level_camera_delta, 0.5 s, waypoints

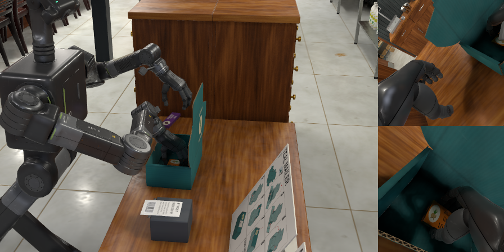R -55 909 1597, 0 100 0, 98 0 -18, 50, tips 15 14 124, 21 79 125, 4 79 125, -12 79 121, -27 75 109. L -57 779 1835, 4 100 8, -92 0 40, 65, tips 15 -7 124, 21 -86 125, 4 -86 125, -13 -87 121, -27 -89 109. Base. Camera 929, 0 43 90, 100 0 0

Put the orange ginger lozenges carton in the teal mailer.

R500501500500500500508t500494500i500505500m500506500r500506500l500506500 L500500500500500500501t500500500i500500500m500500500r500500500 B500500500
